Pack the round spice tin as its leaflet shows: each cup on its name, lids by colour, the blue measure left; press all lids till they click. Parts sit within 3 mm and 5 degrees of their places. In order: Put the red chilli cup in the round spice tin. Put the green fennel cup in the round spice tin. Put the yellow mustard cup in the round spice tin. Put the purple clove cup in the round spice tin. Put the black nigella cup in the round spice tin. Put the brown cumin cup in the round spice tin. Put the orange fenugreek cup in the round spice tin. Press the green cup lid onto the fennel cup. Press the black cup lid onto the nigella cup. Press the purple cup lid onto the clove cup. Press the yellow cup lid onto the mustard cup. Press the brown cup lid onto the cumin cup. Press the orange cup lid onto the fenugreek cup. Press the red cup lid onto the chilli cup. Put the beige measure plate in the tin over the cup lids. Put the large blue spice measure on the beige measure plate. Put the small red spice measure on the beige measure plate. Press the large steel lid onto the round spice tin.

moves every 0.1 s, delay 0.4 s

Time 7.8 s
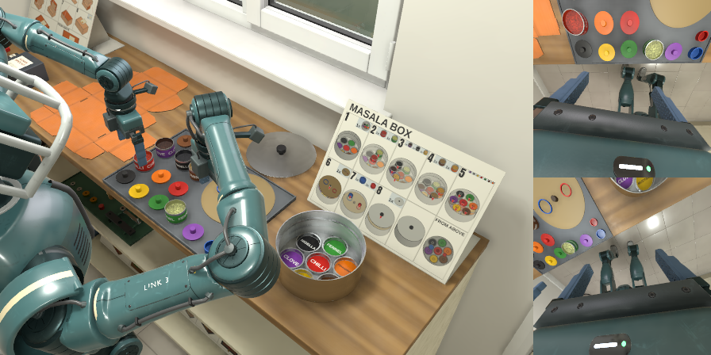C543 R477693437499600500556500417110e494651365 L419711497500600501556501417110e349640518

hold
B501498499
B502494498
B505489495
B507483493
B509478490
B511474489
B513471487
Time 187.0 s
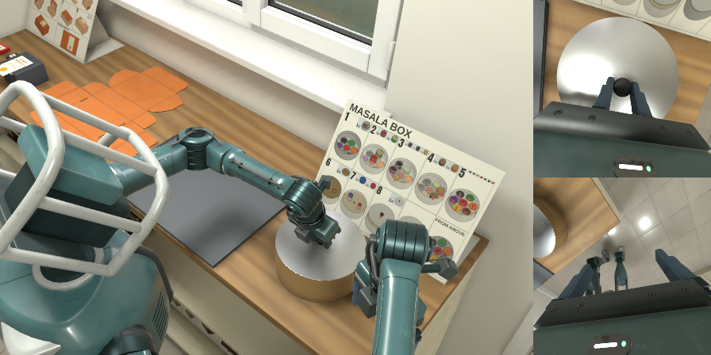C543 R547693362500600500544500410110e527659293 L534739448525593528574500433029e462696480

hold
L500500500500500500500
hold
hold
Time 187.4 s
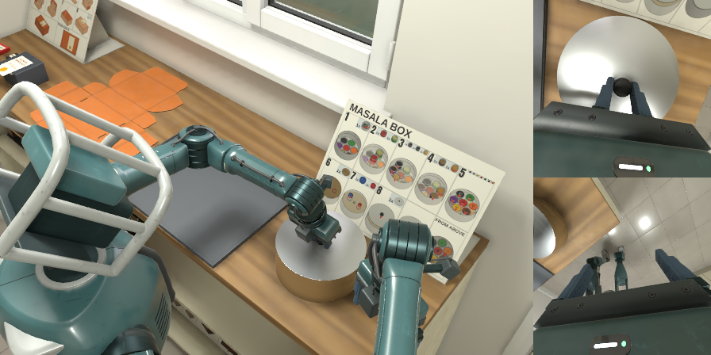C543 R547693362499600500544500410110e527659293 L534739448523594526574500433029e463695480

hold
L500500500500500500540
L500500500500500500540
L500501500500500500538
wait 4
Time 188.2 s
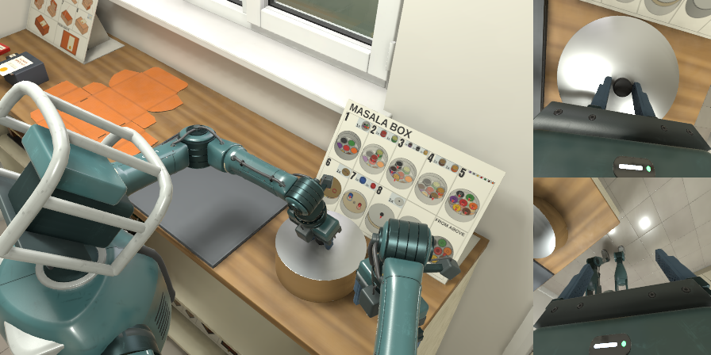C543 R547693362499600500544500410110e527659293 L534739448523594526574500433041e462694480

hold
L500500501
L499492500499500501500
L497482500498500502500
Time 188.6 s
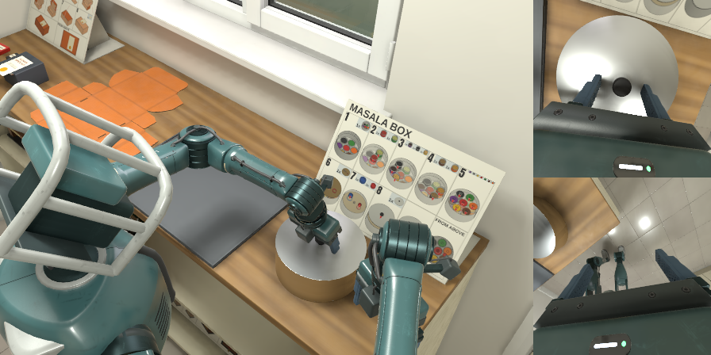C543 R547693362499600500544500410110e527659293 L534739448523594526574500433070e463694480

L492471498495500504500
L485465496492500507500
L476466495491501509500e493476509
Re500501500 L468470494491500509500e488468513
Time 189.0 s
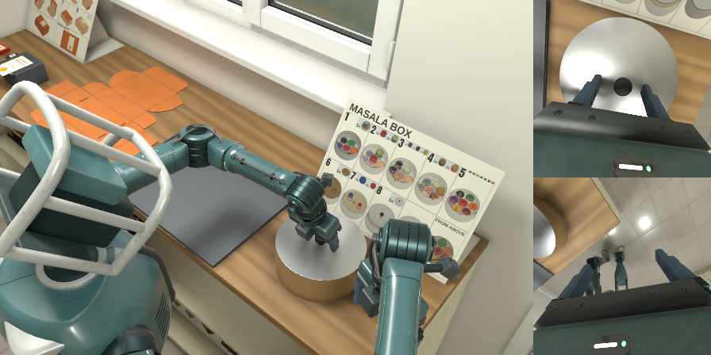C543 R547693363499600500544500410110e527659293 L533736448522594525574500433070e463694480

L465474493491500509500e485473513
L466479492491500508500e484479512
L472484493493500507500e487484509
L479489496495500506500e490487506
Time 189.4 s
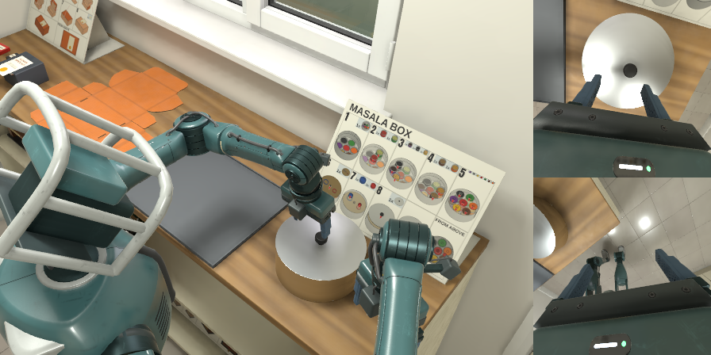C543 R547693362499600500544500410110e527659293 L525722446513598514574500432070e461687482

L488494498e493491504
L495498499
L499500499499500501500
hold
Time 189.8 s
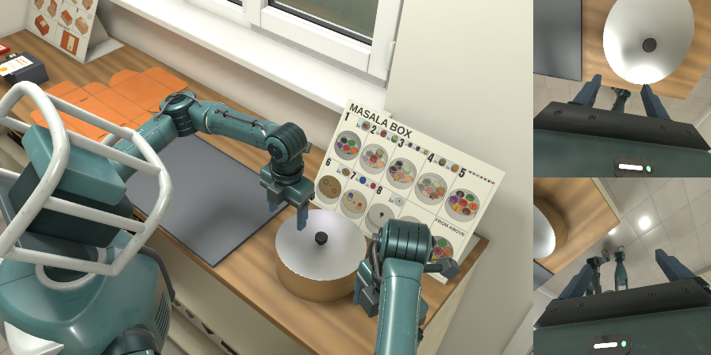C543 R547693362499600500544500410110e527659293 L513714444503600503574500432070e455677487

L501501500500500500500
hold
L500500500
hold
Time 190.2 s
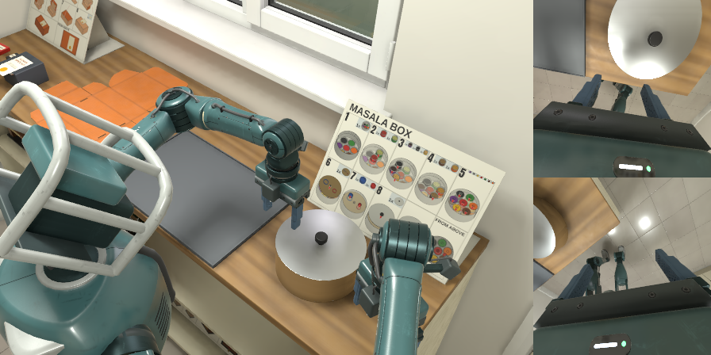C543 R547693362499600500544500410110e527659293 L510712443500600500574500432070e453674488

hold
hold
hold
hold
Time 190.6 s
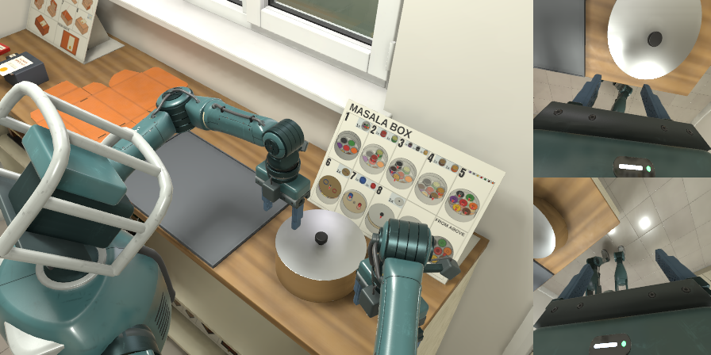C543 R547693362499600500544500410110e527659293 L510712443500600500574500432070e453675488

hold
hold
hold
hold
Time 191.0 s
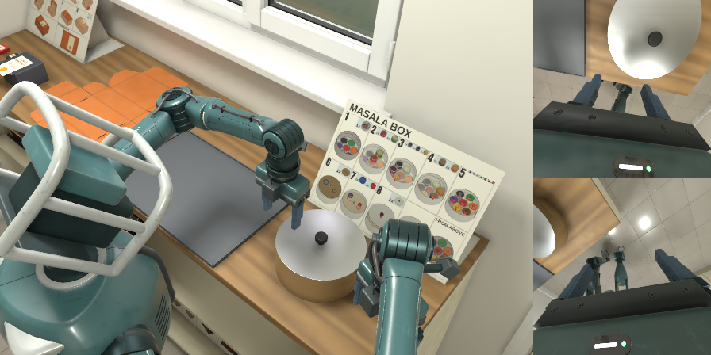C543 R547693362499600500544500410110e527659293 L510712443500600500574500432070e453675488

done
